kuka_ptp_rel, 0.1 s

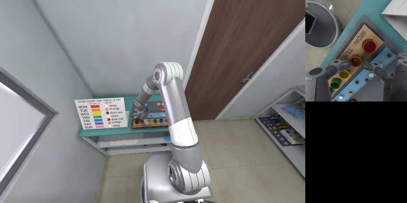R joints -7 48 19 110 -40 31 8, 522 195 57, 0 0 -100, 83 55 0, 26, tips 0 -26 158, 30 116 165, 0 23 160, -30 119 162. Torso joints 875. Base. Camera 18 149 921, 65 -6 -76, -10 -100 0

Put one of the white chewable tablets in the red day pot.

PTP_REL {A1 0.84, A2 -0.52, A3 0.38, A4 -0.01, A5 0.15, A6 0.69, A7 -1.06}
GRIP(22.8)
SET_thumb({thumb_x 0.0, thumb_y 1.2, thumb_z 0.1})
SET_index({index_x 0.0, index_y 4.2, index_z -3.7})
SET_middle({middle_x 0.0, middle_y -1.9, middle_z -0.2})
